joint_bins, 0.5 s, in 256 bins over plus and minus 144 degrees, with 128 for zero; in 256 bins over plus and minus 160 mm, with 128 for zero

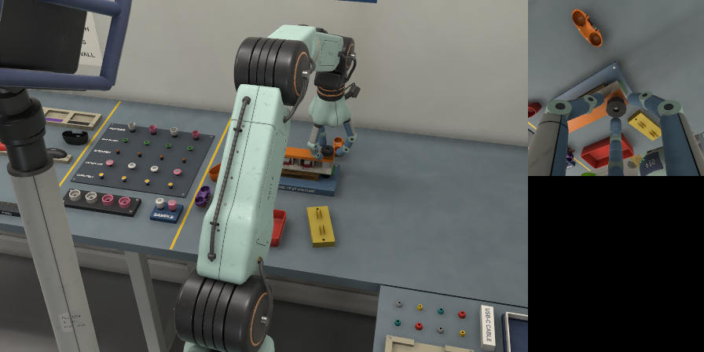R joints 28 32 78 6 61 140, 495 -267 104, 0 0 -100, -98 -17 0, 41, tips 0 -28 146, 24 14 146, -25 14 146. Torso joints 192. Base. Camera -628 -8 1002, 76 -7 -65, -12 -99 -2

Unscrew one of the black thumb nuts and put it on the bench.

128 128 128 128 128 146 73 128 128 128 128 128 128 128 128 128 128 128 128 128
